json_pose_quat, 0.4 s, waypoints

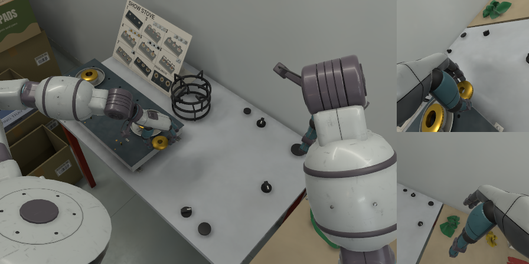R 717 -172 582, 0 0 -100, 100 0 0, 119, tips 21 -14 152, 30 130 154, 6 130 155. L 595 336 118, 2 0 -100, -92 39 -2, 54, tips 22 -18 154, 30 -92 155, 5 -92 155. Base. Camera 188 -366 1183, 40 48 -78, 77 -63 1
{"right": {"position": [0.717, -0.172, 0.582], "rotation": [0.001, -0.707, -0.707, -0.002], "gripper": 0.119, "thumb": [0.021, -0.014, 0.152], "index": [0.030, 0.130, 0.154], "middle": [0.006, 0.130, 0.155]}, "left": {"position": [0.595, 0.336, 0.118], "rotation": [0.008, -0.551, 0.834, -0.004], "gripper": 0.054, "thumb": [0.022, -0.018, 0.154], "index": [0.030, -0.092, 0.155], "middle": [0.005, -0.092, 0.155]}, "base": [0.000, 0.000, 0.000]}

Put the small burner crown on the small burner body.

{"right": {"position": [0.717, -0.171, 0.582]}, "left": {"position": [0.629, 0.487, 0.174], "rotation": [0.010, -0.525, 0.851, 0.002], "gripper": 0.039, "thumb": [0.023, -0.031, 0.152], "index": [0.030, -0.084, 0.154], "middle": [0.006, -0.087, 0.153]}}
